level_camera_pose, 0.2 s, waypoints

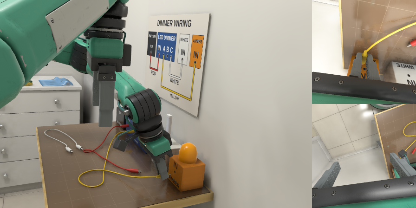R -86 136 465, 0 100 0, -29 0 96, 110. L 46 374 686, 31 94 14, -42 1 91, 11. Base. Camera 424, 2 25 97, 100 -8 0
R479534366500600500471500596110 L512594422531594514458501591011 B500500500

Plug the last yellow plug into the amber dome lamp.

L512594422531594514458501591000
